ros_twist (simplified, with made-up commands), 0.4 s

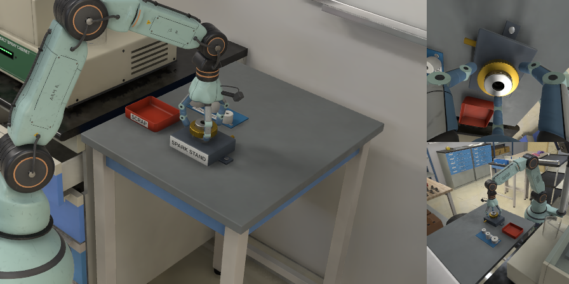R 422 -171 72, 0 0 -100, -98 22 0, 83, tips 0 -50 146, 43 25 146, -43 25 146. Base. Camera -867 -1190 1058, 67 51 -53, 64 -77 6

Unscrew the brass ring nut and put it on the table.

twist: {linear: {x: 0.000, y: 0.000, z: 0.000}, angular: {x: 0.00, y: 0.00, z: 0.00}}
gripper: {position: 0.069}
thumb: {thumb_x: 0.000, thumb_y: 0.023, thumb_z: 0.000}
index: {index_x: -0.018, index_y: -0.011, index_z: 0.000}
middle: {middle_x: 0.018, middle_y: -0.012, middle_z: 0.000}
cmd_vel: {linear: {x: 0.000, y: 0.000}, angular: {z: 0.000}}
